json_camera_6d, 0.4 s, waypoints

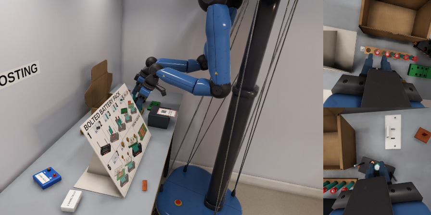R -174 -100 1480, -51 76 40, 3 -44 90, 17. L -127 -10 1229, -46 76 46, 19 -42 89, 26. Base. Camera 652, 10 -89 -44
{"right": {"position": [-0.174, -0.100, 1.480], "rotation": [-0.860, -0.469, -0.199, 0.034, -0.442, 0.897], "gripper": 0.017}, "left": {"position": [-0.127, -0.010, 1.229], "rotation": [-0.869, -0.492, -0.049, 0.187, -0.419, 0.888], "gripper": 0.026}, "base": [0.000, 0.000, 0.000]}

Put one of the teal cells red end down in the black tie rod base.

{"right": {"position": [-0.174, -0.099, 1.481], "rotation": [-0.861, -0.468, -0.198, 0.034, -0.441, 0.897], "gripper": 0.012}, "left": {"position": [-0.148, 0.026, 1.252], "rotation": [-0.869, -0.492, -0.049, 0.187, -0.419, 0.888], "gripper": 0.026}, "base": [0.000, 0.000, 0.000]}
